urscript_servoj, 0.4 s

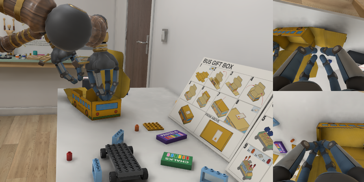R joints 44 67 -93 107 59 -98 16, 653 -189 95, 9 -14 -99, 71 70 -4, 0, tips 0 -7 178, 10 2 180, 0 11 180, -9 2 179. L joints 62 46 -92 123 42 -79 2, 639 106 111, 41 -34 -85, -50 69 -52, 21, tips 0 22 179, 19 0 179, 0 -19 179, -19 0 179. Torso joints 322. Base. Camera 191 -1130 371, 53 82 -23, 85 -53 6
servoj([0.7736, 1.1646, -1.6220, 1.8592, 1.0258, -1.7188, 0.2853]) # right
rq_move(255) # right
set_thumb([0.000, -0.007, 0.178]) # right
set_index([0.010, 0.002, 0.180]) # right
set_middle([0.000, 0.011, 0.180]) # right
set_ring([-0.009, 0.002, 0.179]) # right
servoj([1.0793, 0.8102, -1.6139, 2.1462, 0.7391, -1.3836, 0.0398]) # left
rq_move(227) # left
set_thumb([0.000, 0.022, 0.179]) # left
set_index([0.019, 0.000, 0.179]) # left
set_middle([0.000, -0.019, 0.179]) # left
set_ring([-0.019, 0.000, 0.179]) # left
set_torso([0.322])
set_base([0.000, 0.000, 0.0000])

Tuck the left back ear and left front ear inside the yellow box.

servoj([0.7787, 1.1490, -1.6345, 1.8444, 1.0142, -1.6932, 0.2731]) # right
set_thumb([0.000, 0.015, 0.164]) # right
set_index([-0.024, 0.000, 0.155]) # right
set_middle([0.000, -0.024, 0.155]) # right
set_ring([0.025, 0.000, 0.154]) # right
servoj([1.0090, 0.7724, -1.5726, 2.0217, 0.7017, -1.3541, 0.0897]) # left
rq_move(248) # left
set_thumb([0.000, 0.012, 0.176]) # left
set_index([0.008, 0.000, 0.173]) # left
set_middle([0.000, -0.006, 0.174]) # left
set_ring([-0.007, 0.000, 0.174]) # left
set_torso([0.320])
set_base([0.000, 0.000, 0.0005])
